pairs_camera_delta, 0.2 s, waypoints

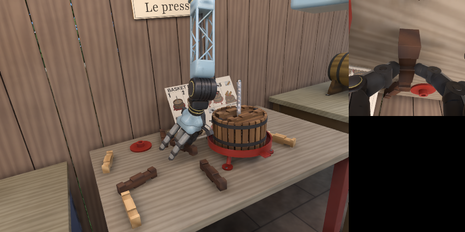R 50 116 960, -17 76 62, -78 28 -56, 21, tips 0 -23 174, 30 101 173, 0 21 176, -30 105 172. Camera 525, -9 -93 -34

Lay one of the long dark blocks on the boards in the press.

position x=+4 y=-42 z=-29 rotation rx=+0.1 ry=-0.6 rz=-0.3 grip=-14 thumb thumb_x=+0 thumb_y=+26 thumb_z=-12 index index_x=+0 index_y=-7 index_z=+3 middle middle_x=+0 middle_y=-40 middle_z=-21 ring ring_x=+0 ring_y=-2 ring_z=+1
